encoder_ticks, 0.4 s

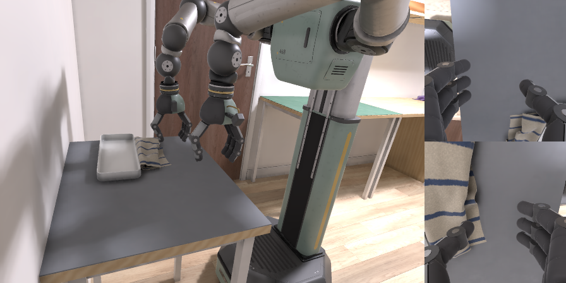R joints 98 9 -116 81 -68 16 -18, 543 -36 69, -8 0 -100, -100 -1 8, 55, tips 0 -37 145, 23 36 147, 0 36 147, -23 36 146. L joints 109 41 -120 110 -69 8 -23, 500 222 115, 0 0 -100, 100 1 0, 63, tips 0 41 145, 23 -39 147, 0 -39 147, -23 -40 147. Torso joints 711. Base. Camera 758 764 380, -39 -85 -36, -92 38 9
3168,2146,723,2970,1280,2235,1847,55,0,-37,145,23,36,147,0,36,147,-23,36,146,3290,2509,680,3295,1266,2136,1790,63,0,41,145,23,-39,147,0,-39,147,-23,-40,147,711,0,0,2048

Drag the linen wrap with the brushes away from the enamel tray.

3159,2145,720,2969,1285,2228,1847,55,0,-37,145,23,36,147,0,36,147,-23,36,147,3290,2509,680,3295,1266,2136,1790,64,0,41,145,23,-39,147,0,-39,147,-23,-40,147,711,0,0,2048
